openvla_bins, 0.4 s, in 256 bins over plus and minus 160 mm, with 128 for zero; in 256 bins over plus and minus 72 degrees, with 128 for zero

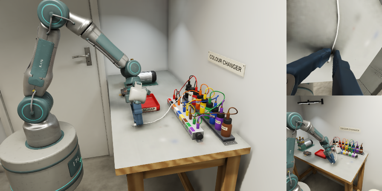R -19 124 953, 16 99 3, 28 -1 -96, 11. Base. Camera 506, -4 -92 -39

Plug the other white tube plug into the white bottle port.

128 136 131 128 128 127 1 128 128 128
